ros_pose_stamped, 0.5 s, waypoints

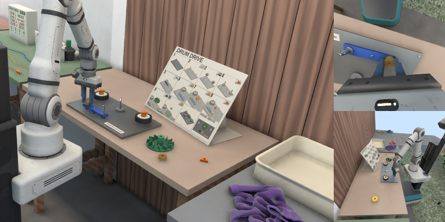R 411 129 39, 0 0 -100, -20 98 0, 27. Camera -731 -1004 706, 78 49 -39, 56 -82 11
pose: {position: {x: 0.4110, y: 0.1291, z: 0.0386}, orientation: {x: 0.098, y: -0.995, z: 0.001, w: 0.001}}
gripper: {position: 0.0273}

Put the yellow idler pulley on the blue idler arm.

pose: {position: {x: 0.4110, y: 0.1292, z: 0.0385}, orientation: {x: -0.419, y: -0.908, z: 0.001, w: -0.004}}
gripper: {position: 0.0000}
